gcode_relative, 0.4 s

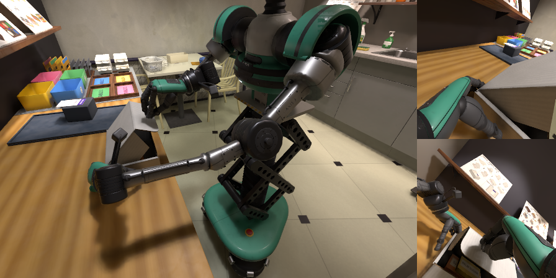R 471 16 1024, 61 -8 -79, 79 1 61, 0, tips 13 40 124, 21 48 125, 4 49 125, -13 51 122, -28 53 109. L 595 57 878, -42 -59 -69, -81 58 0, 96, tips 15 12 123, 21 -103 125, 4 -106 125, -13 -107 122, -28 -104 102. Base. Camera 545 564 1291, -37 -74 -57, -90 44 0

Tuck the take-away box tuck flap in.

T1 G91 G1 X-1.0 Y-1.3 Z-32.9 A-0.6 B-4.8 C1.0 S0.0
T2 M100 (index) 0.9 -0.8 -0.6
